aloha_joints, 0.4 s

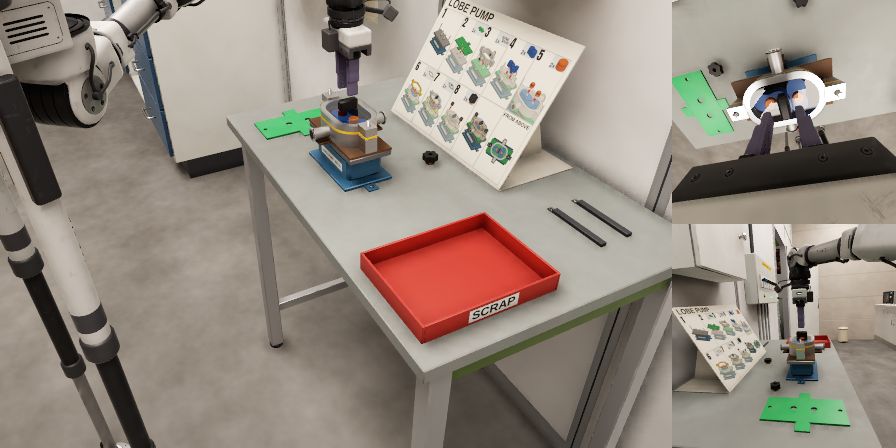R joints -30 104 82 100 75 96 -51, 705 -181 182, 0 0 -100, -34 -94 0, 32. Torso joints 608. Camera -76 -941 633, 56 58 -58, 70 -71 -3
[-0.529, 1.816, 1.424, 1.739, 1.303, 1.673, -0.898, 0.29, 0.608]

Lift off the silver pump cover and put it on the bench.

[-0.533, 1.775, 1.476, 1.773, 1.351, 1.624, -0.910, 0.29, 0.608]
